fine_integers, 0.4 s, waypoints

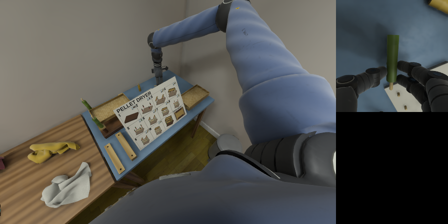R 904 -212 834, 0 2 -100, -100 8 1, 17, tips 0 -21 176, 15 18 178, -15 19 177. Base. Camera 129 -29 1480, 57 -20 -80, -33 -94 0
90434,-21187,83446,-21255,22962,322,1696,0,-2065,17596,1517,1840,17770,-1517,1923,17750,0,0,0

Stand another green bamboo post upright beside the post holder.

90958,-20668,86530,-20197,21571,3067,215,0,-1220,17264,1517,1152,17530,-1517,1255,17553,-2,8,6
